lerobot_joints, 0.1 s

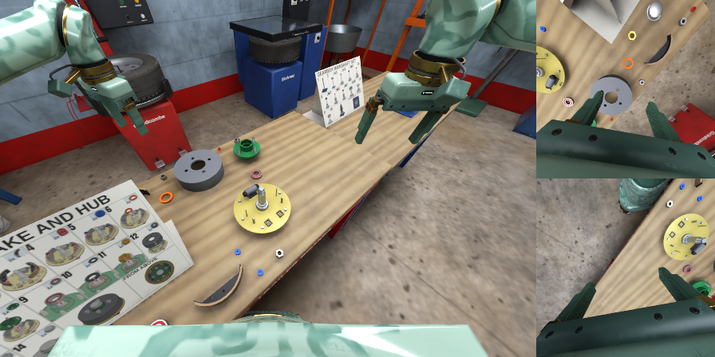R joints 121 52 -102 105 -111 116 -167, 448 -260 345, 0 0 -100, 0 100 0, 110. L joints 106 48 -93 70 -127 121 135, 555 373 303, 0 1 -100, 44 90 1, 75. Torso joints 372. Base. Head 0 50. Camera 130 1 584, 64 0 -77, 0 -100 0
{"right_j1.pos": 121.2, "right_j2.pos": 51.7, "right_j3.pos": -101.6, "right_j4.pos": 104.6, "right_j5.pos": -111.3, "right_j6.pos": 116.2, "right_j7.pos": -166.9, "right_grip.pos": 100, "left_j1.pos": 106.2, "left_j2.pos": 47.6, "left_j3.pos": -93.2, "left_j4.pos": 70.1, "left_j5.pos": -126.6, "left_j6.pos": 120.6, "left_j7.pos": 135.1, "left_grip.pos": 68, "t1.pos": 372.1, "forward.pos": 0.0, "left.pos": 0.0, "turn_left.pos": 0.0, "pan.pos": -0.1, "tilt.pos": 50.0}

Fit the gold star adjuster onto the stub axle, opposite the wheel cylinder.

{"right_j1.pos": 121.1, "right_j2.pos": 51.6, "right_j3.pos": -101.7, "right_j4.pos": 104.3, "right_j5.pos": -111.3, "right_j6.pos": 116.2, "right_j7.pos": -167.1, "right_grip.pos": 100, "left_j1.pos": 106.1, "left_j2.pos": 47.4, "left_j3.pos": -93.2, "left_j4.pos": 69.8, "left_j5.pos": -126.6, "left_j6.pos": 120.5, "left_j7.pos": 135.0, "left_grip.pos": 68, "t1.pos": 372.1, "forward.pos": -16.1, "left.pos": 27.1, "turn_left.pos": -3.8, "pan.pos": -0.1, "tilt.pos": 50.0}
